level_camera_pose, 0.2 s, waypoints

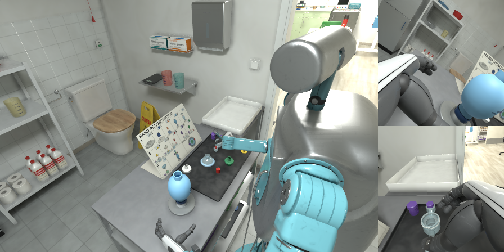R 138 832 1026, -48 70 53, 74 0 67, 63, tips 15 8 124, 21 86 126, 4 86 125. L -105 813 477, 18 17 97, 98 0 -19, 96, tips 15 25 115, 21 -119 116, 4 -120 117. Base. Camera 936, -4 57 82, 100 7 0
R535708506452570553574500567063t500500500i500500500m500500500 L474703369518517597598500481096t500500500i500500500m500500500 B500500500

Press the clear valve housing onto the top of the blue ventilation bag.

R537712514459570558582500558063 L474703369518517597598500482096m500501500
